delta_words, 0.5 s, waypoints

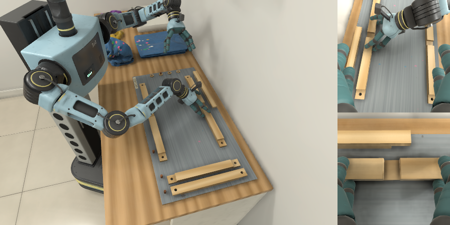R 167 762 737, 68 71 18, 26 0 -97, 112, tips 19 -66 131, 19 66 131, -19 66 131, -19 -66 131. L 53 537 886, 17 68 -71, -94 -12 -33, 112, tips 19 66 131, 19 -66 131, -19 -66 131, -19 66 131. Base. Camera 798, 0 75 66, 100 -1 0

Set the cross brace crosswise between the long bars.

R left 3 up 6 near 2 tipaway 0 close 15t500512500i500488500m500488500r500512500 L right 13 down 17 near 2 tipaway 2 cw 1 close 14t500488500i500512500m500512500r500488500 B500500500
